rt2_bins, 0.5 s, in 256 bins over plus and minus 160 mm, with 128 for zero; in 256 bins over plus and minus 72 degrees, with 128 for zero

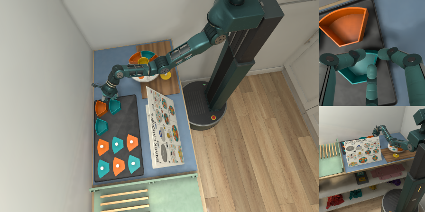R 760 137 83, 32 -2 -95, -68 -70 -22, 25, tips 0 -21 152, 18 10 152, -18 10 153. Base. Camera 434 668 1117, 1 -37 -93, -99 14 -6

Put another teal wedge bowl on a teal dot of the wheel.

0 134 138 118 127 127 130 212 128 128 128 128 128 128 128 128 128 128 128 128
